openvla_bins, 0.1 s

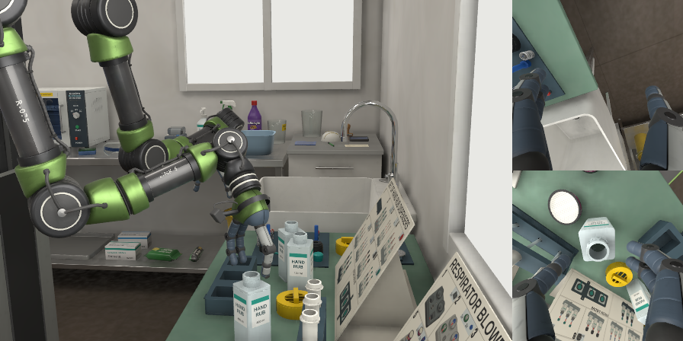R -10 188 1117, 2 98 21, -59 -15 79, 75, tips 0 -46 146, 12 46 147, -12 46 147. L -139 64 1797, 2 98 21, -82 -10 56, 126, tips 0 75 145, 12 -74 147, -12 -74 147. Base. Camera 592, -2 -98 -20

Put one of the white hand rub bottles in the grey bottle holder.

128 138 130 128 128 128 146 128 127 128 128 130 127 128 130 127 128 128 128 128 128 128 255 128 128 128 128 128 128 128 128 128 128 128 128
